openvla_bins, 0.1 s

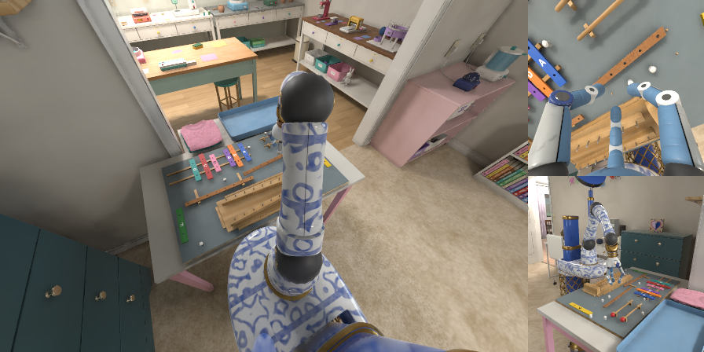R 73 -135 844, -5 48 87, 79 56 -27, 38, tips 0 -27 146, 23 14 147, -23 13 147. Base. Camera 720, 0 -60 -80

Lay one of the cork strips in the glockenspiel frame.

126 128 132 128 134 141 69 128 128 128 128 128 128 128 128 128 128 128 128
